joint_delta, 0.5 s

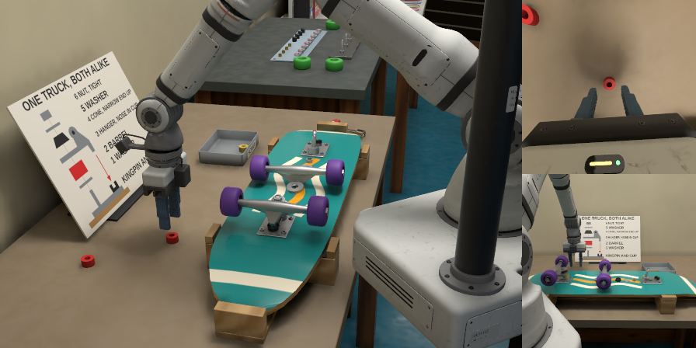R joints -49 48 93 0 39 -1, 444 443 876, 1 0 -100, 77 -64 0, 41. Torso joints 553. Base. Camera -651 718 1489, 83 -36 -43, -41 -91 -3

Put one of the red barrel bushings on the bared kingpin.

R502539493499467499493 B500500500
